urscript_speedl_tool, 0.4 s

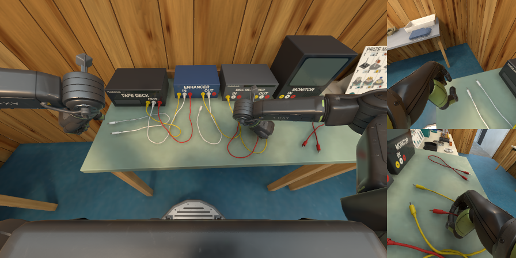R 298 503 367, 14 91 38, 94 1 -35, 0, tips 18 35 106, 19 51 108, 7 43 68, -10 41 60, -21 40 54. L -338 350 290, -7 92 39, 98 0 19, 7, tips 17 -31 106, 18 -63 108, 6 -44 74, -10 -40 66, -22 -39 60. Base. Head 0 54. Camera 1330, 0 81 59, 100 0 0

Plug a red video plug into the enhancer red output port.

speedl(in_tool([-0.005, 0.001, 0.004, 0.00, 0.00, 0.00]), a=5) # right
rq_move(255) # right
set_thumb([0.000, 0.000, 0.000]) # right
set_index([0.000, 0.000, 0.000]) # right
set_middle([0.000, 0.000, 0.000]) # right
set_ring([0.000, 0.000, 0.000]) # right
set_little([0.000, 0.000, 0.000]) # right
speedl(in_tool([0.000, 0.000, 0.000, 0.00, 0.00, 0.00]), a=5) # left
rq_move(237) # left
set_thumb([0.000, 0.000, 0.000]) # left
set_index([0.000, 0.000, 0.000]) # left
set_middle([0.000, 0.000, 0.000]) # left
set_ring([0.000, 0.000, 0.000]) # left
set_little([0.000, 0.000, 0.000]) # left
set_base([0.000, 0.000, 0.000])
set_head([0.00, 0.00])
